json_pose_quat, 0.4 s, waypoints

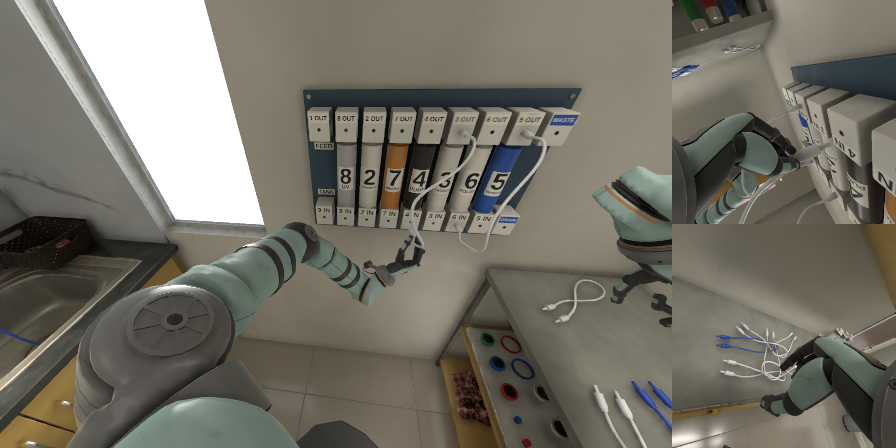R 554 -190 1164, 4 0 -100, -14 -99 0, 27, tips 13 12 104, 13 66 106, 6 37 62. L 582 201 1079, 49 9 86, -52 83 21, 2, tips 13 -30 105, 18 -46 106, 4 -43 106. Base. Head 40 36. Camera 76 57 1508, 60 52 -61, 64 -77 -2
{"right": {"position": [0.554, -0.190, 1.164], "rotation": [0.001, 0.998, -0.068, 0.018], "gripper": 0.027, "thumb": [0.013, 0.012, 0.104], "index": [0.013, 0.066, 0.106], "middle": [0.006, 0.037, 0.062]}, "left": {"position": [0.582, 0.201, 1.079], "rotation": [0.922, 0.031, 0.258, 0.288], "gripper": 0.002, "thumb": [0.013, -0.030, 0.105], "index": [0.018, -0.046, 0.106], "middle": [0.004, -0.043, 0.106]}, "base": [0.000, 0.000, 0.000], "head": [0.698, 0.629]}

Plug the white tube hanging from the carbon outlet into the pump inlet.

{"right": {"position": [0.554, -0.191, 1.165]}, "left": {"position": [0.592, 0.207, 1.080], "rotation": [0.913, 0.020, 0.293, 0.282], "gripper": 0.000, "thumb": [0.014, -0.040, 0.102], "index": [0.018, -0.040, 0.104], "middle": [0.004, -0.039, 0.104]}, "head": [0.698, 0.631]}
